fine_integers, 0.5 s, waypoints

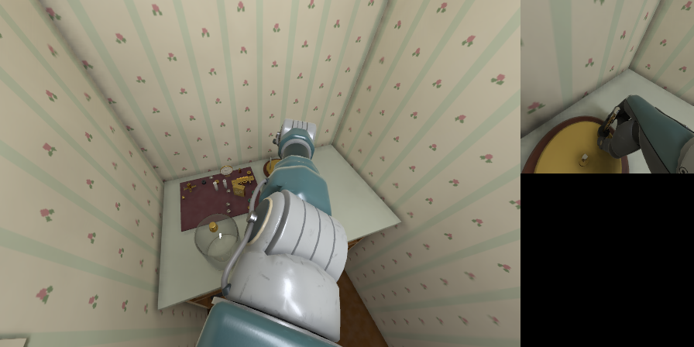R 140 -824 51, 28 -21 -94, -57 -82 1, 10, tips 14 28 125, 16 60 126, 7 45 63, -10 43 56, -22 41 51. Base. Head -73 49. Camera 74 -81 789, 20 -63 -75, -95 -30 0
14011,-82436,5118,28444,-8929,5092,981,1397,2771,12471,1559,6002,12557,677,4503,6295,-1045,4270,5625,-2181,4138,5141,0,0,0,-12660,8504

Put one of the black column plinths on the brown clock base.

13967,-82569,4368,28452,-9023,5156,0,1824,4790,11870,1817,4372,11915,673,4512,6299,-1067,4303,5602,-2110,4056,5200,-4,-33,3,-12592,8489
